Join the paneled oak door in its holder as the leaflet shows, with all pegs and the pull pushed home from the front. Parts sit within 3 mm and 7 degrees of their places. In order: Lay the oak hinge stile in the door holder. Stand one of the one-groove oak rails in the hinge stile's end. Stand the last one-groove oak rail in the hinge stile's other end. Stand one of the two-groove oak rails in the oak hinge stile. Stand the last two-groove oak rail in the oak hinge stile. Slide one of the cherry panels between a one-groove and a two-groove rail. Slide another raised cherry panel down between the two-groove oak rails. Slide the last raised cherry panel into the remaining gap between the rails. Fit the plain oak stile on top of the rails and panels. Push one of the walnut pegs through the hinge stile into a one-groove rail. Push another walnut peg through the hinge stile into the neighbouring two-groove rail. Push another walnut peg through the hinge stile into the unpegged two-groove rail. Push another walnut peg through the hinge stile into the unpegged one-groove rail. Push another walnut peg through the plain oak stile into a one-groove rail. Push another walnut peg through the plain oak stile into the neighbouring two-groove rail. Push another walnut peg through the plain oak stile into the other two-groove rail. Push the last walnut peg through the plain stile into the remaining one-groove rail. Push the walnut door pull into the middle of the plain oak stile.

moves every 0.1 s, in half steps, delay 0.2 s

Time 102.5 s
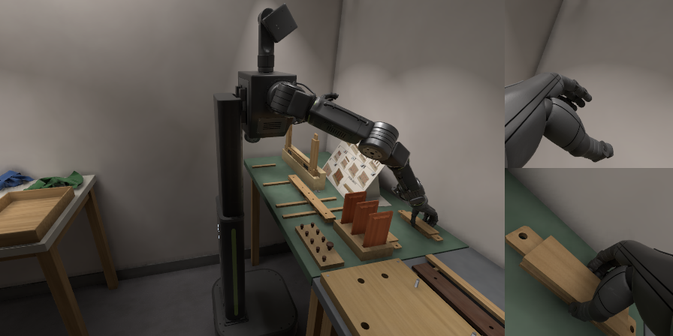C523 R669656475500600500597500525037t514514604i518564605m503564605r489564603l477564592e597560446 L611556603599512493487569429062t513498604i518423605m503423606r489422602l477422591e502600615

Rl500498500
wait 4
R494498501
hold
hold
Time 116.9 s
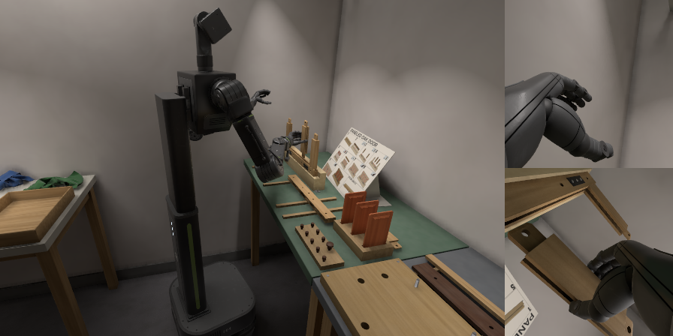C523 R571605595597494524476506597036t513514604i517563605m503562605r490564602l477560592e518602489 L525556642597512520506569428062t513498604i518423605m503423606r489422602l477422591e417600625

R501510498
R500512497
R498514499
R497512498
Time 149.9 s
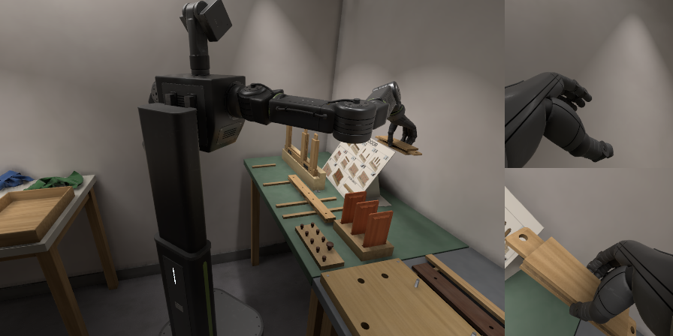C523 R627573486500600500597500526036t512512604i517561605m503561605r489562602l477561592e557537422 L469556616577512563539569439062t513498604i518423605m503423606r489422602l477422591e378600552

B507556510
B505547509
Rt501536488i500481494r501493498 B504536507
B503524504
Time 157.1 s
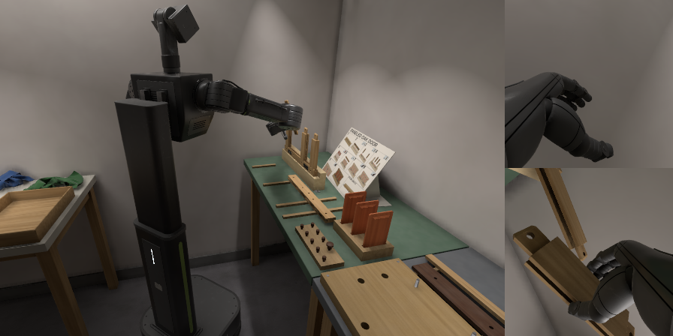C523 R557587629585474546461528588036t514512604i518561605m504560605r490561602l476558592e539561521 L437556638574512566541569441062t513498604i518423605m503423606r489422602l477422591e352600569

R513546475518526533500t501536488l501500500
R509532482513518522500
hold
Rl501498499
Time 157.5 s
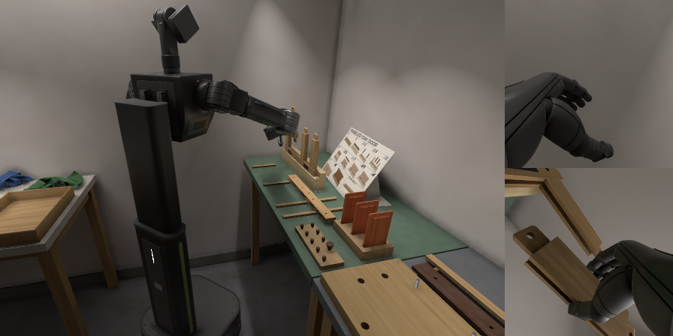C523 R561595625595488530471512595036t514512604i518561605m504560605r490561602l477558592e536566522 L437556638574512566542569441062t513498604i518423605m503423606r489422602l477422591e352600569

hold
hold
R505518496502504507500
R512536494504508511500
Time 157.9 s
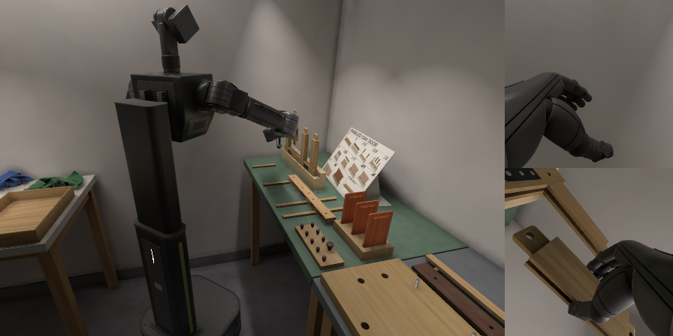C523 R561597624596490528473509596036t514512604i518561605m504560605r490561602l477556591e536567522 L437556638574512566542569441062t513498604i518423605m503423606r489422602l477422591e352600569

R514544495506508509500
R512538497
R507524498
hold
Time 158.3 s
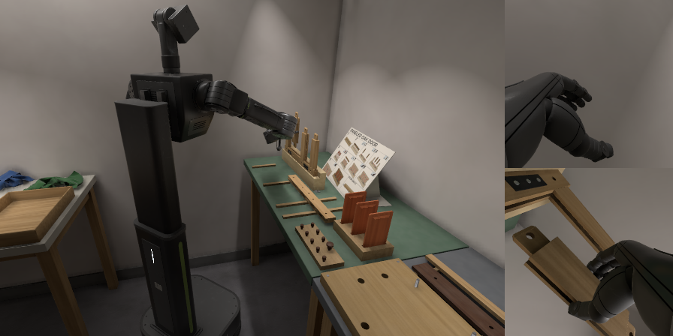C523 R563602624597494524476506597036t514512604i518561605m504560605r490561602l477556591e534570523 L437556638574512566542569441062t513498604i518423605m503423606r489422602l477422591e352600569

hold
hold
hold
hold
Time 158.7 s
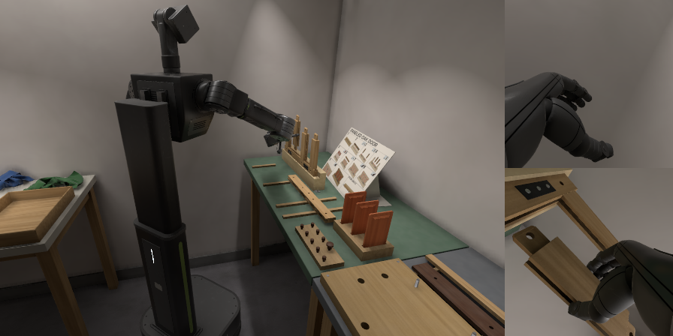C523 R564605624597494524477505597036t514512604i518561605m504560605r490561602l477556591e533571524 L437556638574512566542569441062t513498604i518423605m503423606r489422602l477422591e352600569

hold
R501498498t500536488l500501500
hold
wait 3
R498500499499498502500
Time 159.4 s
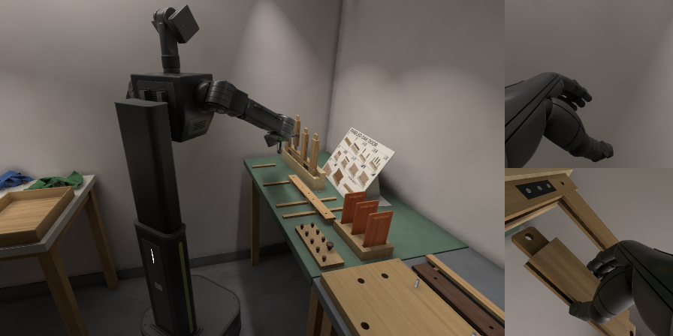C523 R564605624597494524477505597036t512512604i518561605m504561605r490562602l477557591e533571524 L437556638574512566542569441062t513498604i518423605m503423606r489422602l477422591e352600569

R500504500497498500500
R500506500494496501500
R499508502494496501500
R499508502
R500510500497498500500
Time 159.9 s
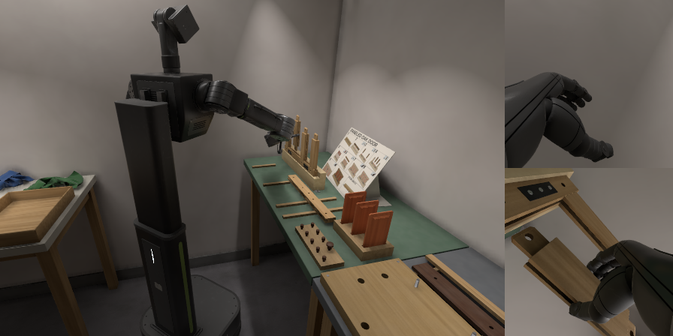C523 R564606624597495525475507597036t512512604i518561605m504561605r490562602l477557591e533571524 L437556638574512566542569441062t513498604i518423605m503423606r489422602l477422591e352600569

R498512499
R497512498
R497512498
R498512499
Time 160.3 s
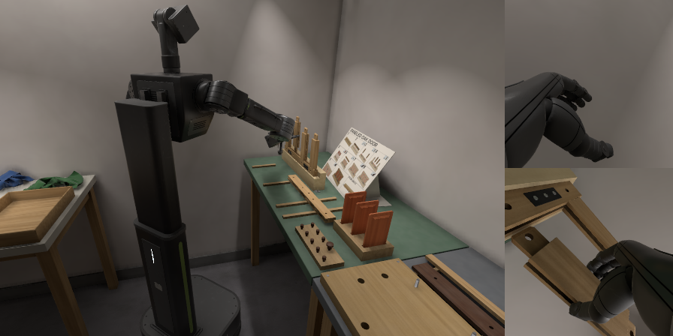C523 R564608624596496526474509596036t512512604i518561605m504561605r490562602l477557591e532571524 L437556638574512566542569441062t513498604i518423605m503423606r489422602l477422591e352600569

R498512499
R500512497
R500512497t502536489m500489496l499500501
R500510497
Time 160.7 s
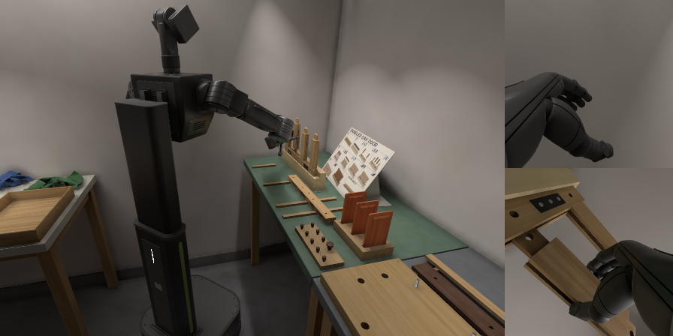C523 R564610625596496526474509596036t512512604i518561605m504561605r490562602l477557591e531572525 L437556638574512566542569441062t513498604i518423605m503423606r489422602l477422591e352600569

R497510498
R498512496
R498512496
R498512496
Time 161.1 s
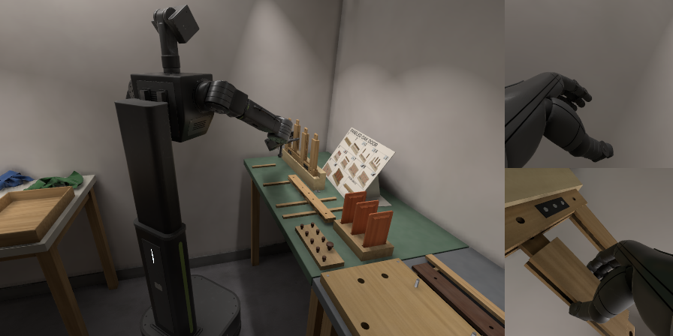C523 R564612625596496526474508596036t513512604i518561605m503561605r490562602l477557592e530573525 L437556639574512566542569441062t513498604i518423605m503423606r489422602l477422591e352600569

R497512498
R498512499
R498512499
R500512497
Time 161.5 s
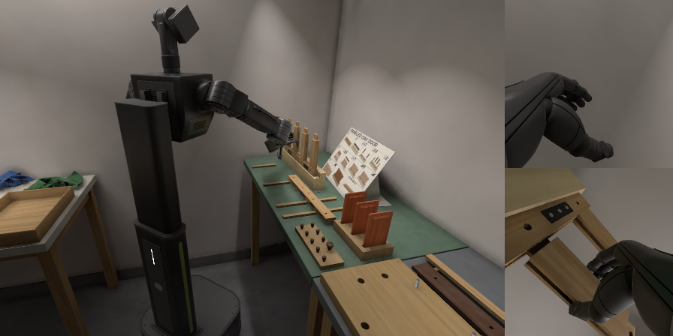C523 R564615624596496526474508596036t513512604i518561605m503561605r490562602l477557592e529575526 L437556639574512566542569441062t513498604i518423605m503423606r489422602l477422591e352600569

hold
hold
hold
R498504499
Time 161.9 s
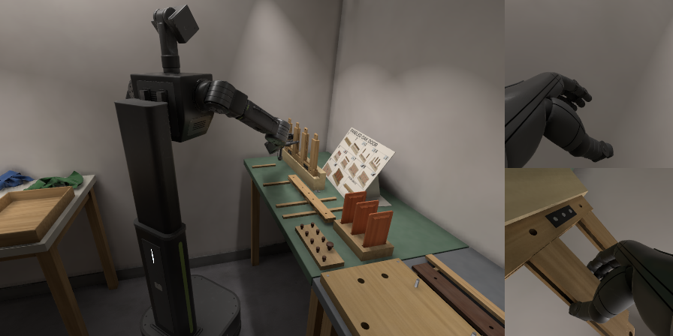C523 R564616624596496526474508596036t512512604i517561605m503561605r489562602l477557592e528575526 L437556638574512566542569441062t513498604i518423605m503423606r489422602l477422591e352600569

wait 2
Rt501519497i500490498m501494498r500497499
R498502499t501500500i500499500m500499500r500499500
R500498497t500499500i500501500m500501500r500501500l500501500
R500496497t500499500i500502500m500502500r500502500l500503500
Rt500499500i500502500m500502500r500503500l500504500
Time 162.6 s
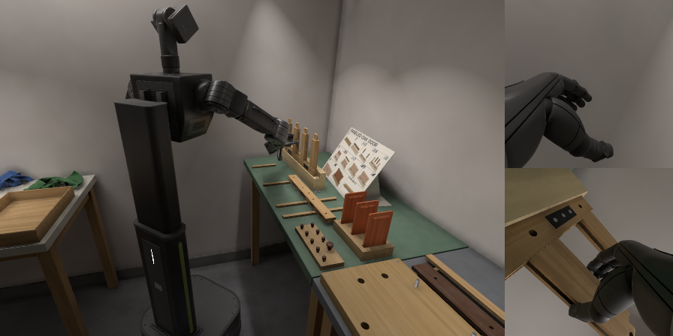C523 R564616625596496526474508596040t512510605i517562605m503561606r489562602l476556592e528575527 L437556638574512566542569441062t513498604i518423605m503423606r489422602l477422591e352600569

Rt500499500i500502500m500503500r500503500l500504500
Rt500495500i500508500m500509500r500508500l500513500
Rt500491500i500513500m500513500r500512500l499518499
R495498496t500493500i500511500r500511500l500515499
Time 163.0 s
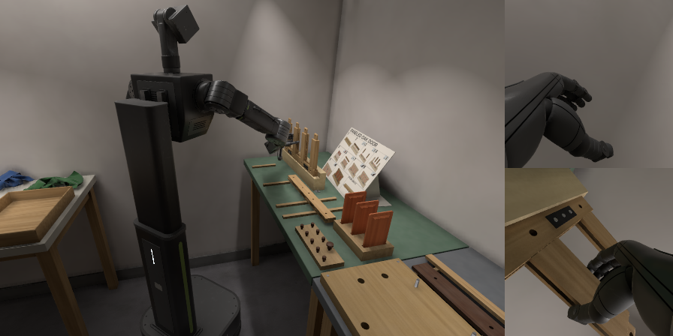C523 R564616624596496526474509596045t512508605i517566605m503566606r489566602l476563592e529575526 L437556638574512566542569441062t513498604i518423605m503423606r489422602l477422591e352600569

R488498496l501508498
R472500491t501500500e501498498
R458496486
R449482482
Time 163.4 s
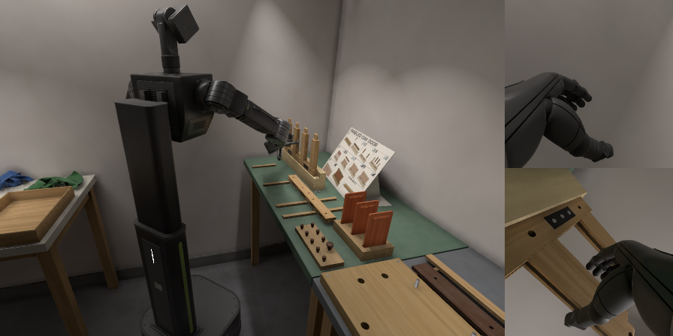C523 R562616624596496526474509596063t512501605i517577606m503576606r489577602l477577591e529575526 L437556639574512566542569441062t513498604i518423605m503423606r489422602l477422591e352600569

R451462479
R463430480
R476400482
R485380484e543450472
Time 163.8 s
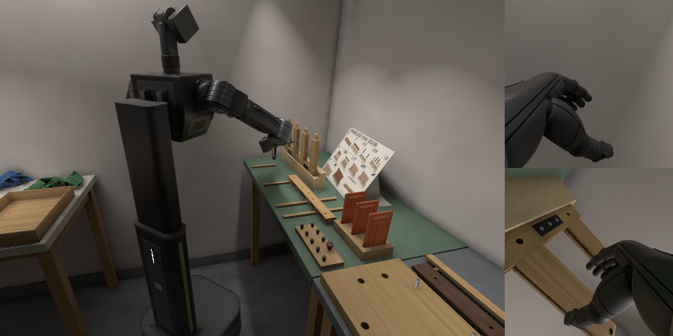C523 R555611621596496526474509596062t513502605i517577605m503576606r489577602l477576591e532574522 L437556639574512566542569441062t513498604i518423605m503423606r489422602l477422591e352600569

R489370482e542444474
R490364483e540440477
R489362482e536440479
R489360482e532440481
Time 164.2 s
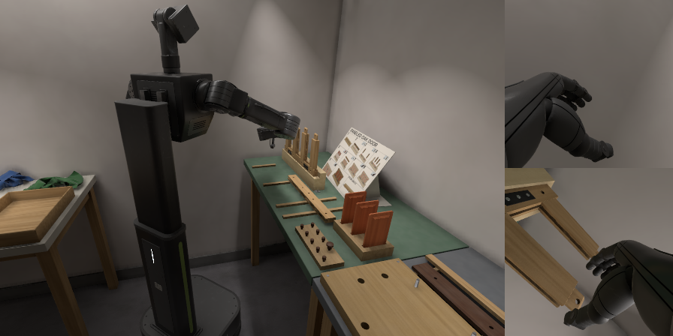C523 R553591619596496527474509596062t513502605i517577605m503576606r489577602l477576591e539565517 L437556638574512566542569441062t513498604i518423605m503423606r489422602l477422591e352600569

R489364482e526442485
R492386484
R494414488
R496450492
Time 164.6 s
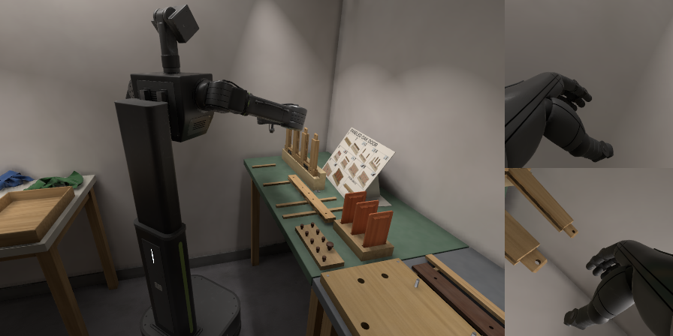C523 R551568616596496527474509596062t513502605i517577605m503576606r489577602l477576591e544556514 L437556638574512566542569441062t513498604i518423605m503423606r489422602l477422591e352600569

hold
R500490497
hold
hold
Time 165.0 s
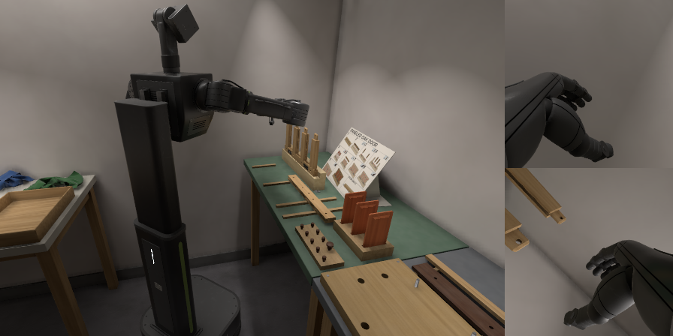C523 R551564615596496526474509596062t513502605i517577605m503576606r489577602l477576591e544553514 L437556638574512566542569441062t513498604i518423605m503423606r489422602l477422591e352600569

hold
B501500497
B502498487
B504496472
B506494457
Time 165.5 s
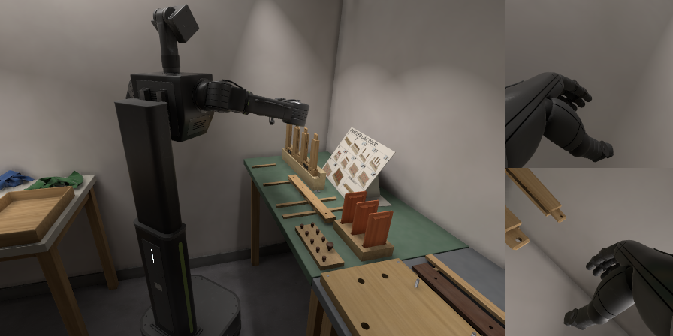C523 R552563614597496525475509597062t513502605i517577605m503576606r489577602l477576591e545553512 L439556638575512565541569440062t513498604i518423605m503423606r489422602l477422591e354600570

B508493445
B509491435
B510490428
B510490425
